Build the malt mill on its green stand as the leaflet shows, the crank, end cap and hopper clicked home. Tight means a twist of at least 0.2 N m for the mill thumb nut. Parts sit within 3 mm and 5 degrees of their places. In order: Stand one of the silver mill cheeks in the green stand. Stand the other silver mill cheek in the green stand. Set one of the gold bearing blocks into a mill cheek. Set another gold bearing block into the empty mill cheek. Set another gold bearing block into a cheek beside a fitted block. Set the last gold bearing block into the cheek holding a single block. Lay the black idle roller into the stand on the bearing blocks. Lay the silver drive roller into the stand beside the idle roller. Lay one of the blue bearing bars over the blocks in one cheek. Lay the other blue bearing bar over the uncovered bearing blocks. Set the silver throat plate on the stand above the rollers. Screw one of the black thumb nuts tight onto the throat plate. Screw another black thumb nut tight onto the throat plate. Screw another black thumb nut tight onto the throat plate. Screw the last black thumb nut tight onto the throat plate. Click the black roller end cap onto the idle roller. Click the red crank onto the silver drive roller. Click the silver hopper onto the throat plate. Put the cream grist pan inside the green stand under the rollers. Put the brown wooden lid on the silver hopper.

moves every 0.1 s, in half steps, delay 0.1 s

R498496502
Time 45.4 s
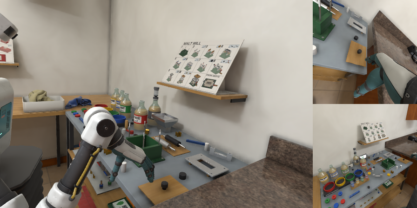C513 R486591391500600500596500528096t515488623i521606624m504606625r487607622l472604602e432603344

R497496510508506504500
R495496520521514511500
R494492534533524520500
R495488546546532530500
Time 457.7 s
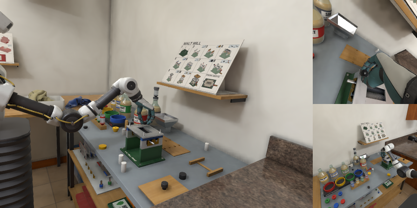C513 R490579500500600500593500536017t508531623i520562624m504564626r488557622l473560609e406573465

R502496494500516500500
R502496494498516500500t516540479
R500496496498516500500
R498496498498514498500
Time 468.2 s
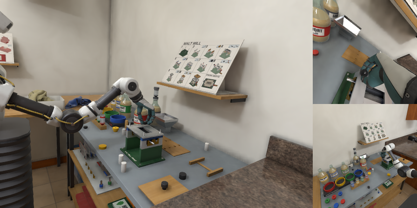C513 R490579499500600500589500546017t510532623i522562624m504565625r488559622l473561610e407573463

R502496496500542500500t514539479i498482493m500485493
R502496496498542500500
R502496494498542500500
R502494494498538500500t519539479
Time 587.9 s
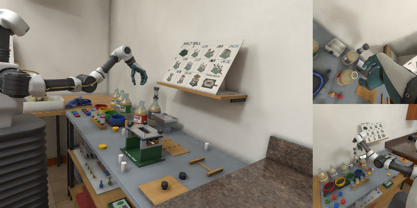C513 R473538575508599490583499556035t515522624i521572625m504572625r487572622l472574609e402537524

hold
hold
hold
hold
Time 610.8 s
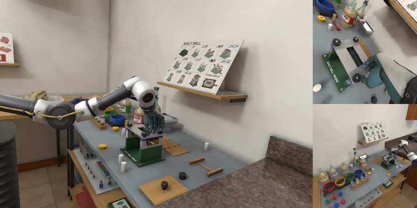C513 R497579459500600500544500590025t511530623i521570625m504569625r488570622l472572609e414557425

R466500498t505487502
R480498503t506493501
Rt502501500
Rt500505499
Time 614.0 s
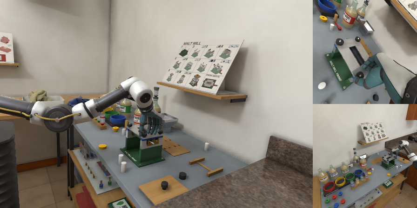C513 R495579458500600500545501589034t528520625i521570625m504569625r488570622l472572609e414558426

R463496524t487521494
R472494546t491516495
R491492559
R517492557t500517495
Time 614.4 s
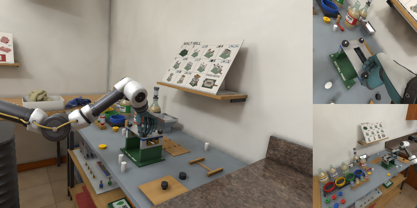C513 R490579462500600499545501589032t512523624i521570625m504569625r488570622l472572609e412565426

R544494540t499519495
R555496509
R543498474t502493502
R519494451t503483504i500503500m500503500r500503500l500503500
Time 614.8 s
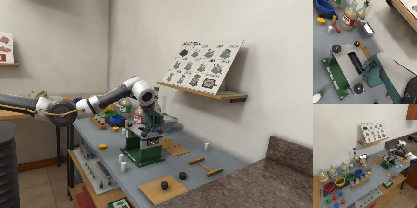C513 R497579468499600500544501590014t511541620i521570625m504569625r489569621l473572609e414554431

R504494436t503482504r498505501
R481500447t502488502i500502500r497504500l500502500
R453498477r499501500
R448494497
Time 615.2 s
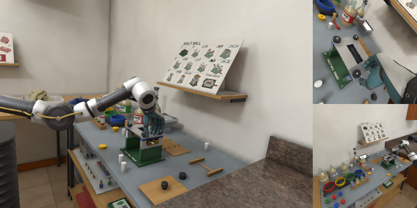C513 R496579457500600500544500590035t514522624i521572625m504572625r487573621l472575609e414560423

R464494504
hold
hold
hold
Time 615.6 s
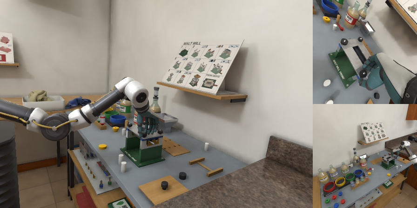C513 R492579457501600500544500590036t515522624i521572625m504572625r487573622l472575609e413564422

Rt500504500i500496500m500495500r500495500l500496500
R498496500500502502500
R498496500t500504500i500496500r500495500l500495500
R498496500500506500500t500503500i500496500m500495500r500495500l500495500
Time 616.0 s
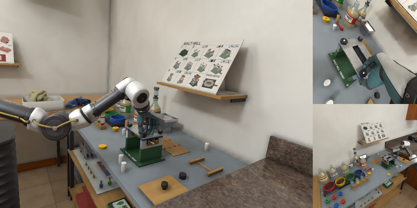C513 R492579457499600500545500589028t515525624i521568625m504568625r487568622l472571609e413564422

R496496500500516498500t500503500i500496500m500495500r500495500l500495500
R496496500500526500500t500503500i500496500m500495500r500495500l500495500
R496498500500536500500t500504500i500495500m500495500r500495500l500495500
R498496502500540500500t501506499i500497499m500498499r500496500l500495500
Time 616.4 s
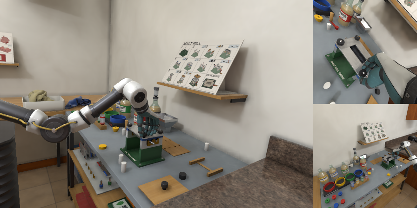C513 R492579457499600500556500583022t515527624i521566625m504563625r487563622l472565609e412566422

R496498500500540500500t503522493i499488496m500495497
R498496500500540500500t506537483i499481492m500491495
R498496500500542500500t507540479i499478491m501490495
R498496502500542498500t507539480i499476491m501489496r500498500l500499500
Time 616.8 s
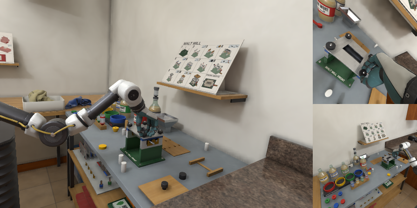C513 R492579457499600501576500565017t513531623i521564625m504561624r487560622l472561609e409571424

R500496502500542498500t509539481l500498500
R500494502498540500500t510538481m500488496
R500496502498540500500t512538480m500487495
R500496500498542500500
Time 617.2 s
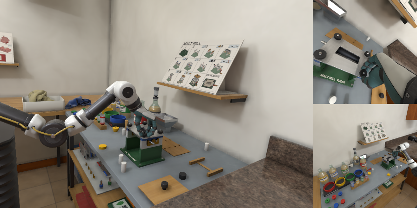C513 R492579457499600501591500541015t508532623i522562625m504562625r487558622l472560609e407574428

R500496498500542498500t516539480
R500496498500542500500
R500496498498542500500t519539480
R500496498498540500500
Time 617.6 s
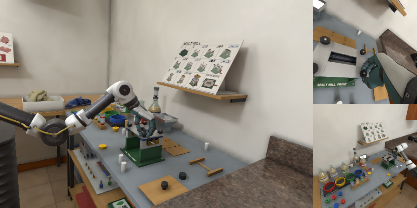C513 R492579458500600501599500511015t506532623i523561625m504562625r487558622l472559609e404575434

R500496498498532500500
R500496498500522500500t520540479
R500494500500516500500
R498494500500516500500t522539479i497479490m501489495
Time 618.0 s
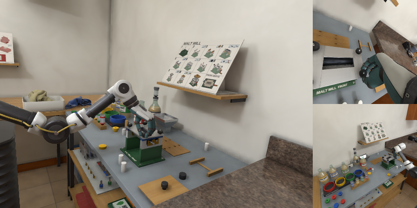C513 R492579457500600501600500496013t507532623i523561625m503560625r487558622l472559609e404574437

R498494500498516500500
R500494502498516500500
R500494502498514500500t522539478i497477489
R500494502500514500500
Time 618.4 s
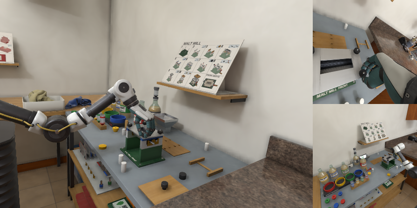C513 R492579457500600500599500486013t507532623i523562625m503559624r487558622l472559609e403573439

R500494502500514500500
R500494502500516500500
R500494502500516500500
R498496500500498500500
